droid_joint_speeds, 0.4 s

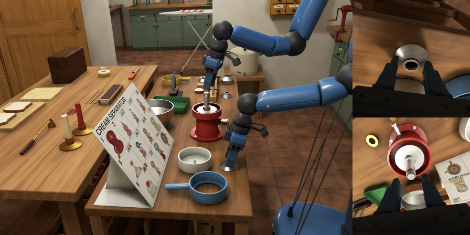R joints -20 18 94 -9 -100 37, 561 -78 228, 24 -8 -97, 33 94 1, 40. L joints -7 2 78 -1 -65 3, 495 170 29, 26 -2 -96, 7 100 0, 48. Torso joints 831. Base. Camera 583 1161 664, 9 -90 -42, -100 -7 -6

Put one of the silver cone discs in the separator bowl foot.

[-0.01, 0.02, 0.01, -0.02, -0.04, -0.01, 0.49, 0.00, 0.00, -0.01, 0.00, 0.01, 0.00, 0.92, 0.000, 0.000, 0.000, 0.000]
